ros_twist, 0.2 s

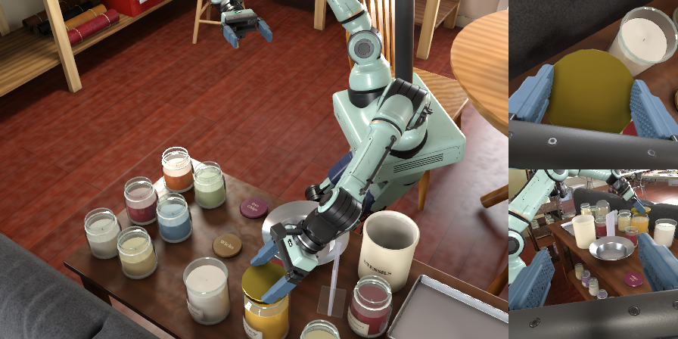R 319 -66 350, -21 97 -7, 97 22 7, 94. L 424 625 178, 67 4 -74, 5 -100 0, 84. Camera 546 1302 1090, -12 -74 -66, -98 18 -3

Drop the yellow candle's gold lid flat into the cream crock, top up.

right_twist: {linear: {x: 0.000, y: 0.000, z: 0.000}, angular: {x: 0.00, y: 0.00, z: 0.00}}
right_gripper: {position: 0.094}
left_twist: {linear: {x: 0.001, y: 0.001, z: 0.132}, angular: {x: 0.00, y: 0.00, z: 0.00}}
left_gripper: {position: 0.074}
